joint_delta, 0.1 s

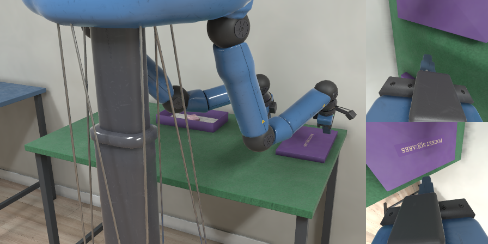R joints 29 14 99 16 -83 -116, 584 -425 96, 56 0 -83, 83 -1 56, 0. L joints -47 35 66 -25 -78 -43, 585 -192 97, 56 0 -83, -83 1 -56, 0. Torso joints 669. Base. Camera -954 -629 667, 83 44 -34, 46 -89 -2

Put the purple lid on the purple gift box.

R498498505498498502500 L501496509502498498500 B501472500
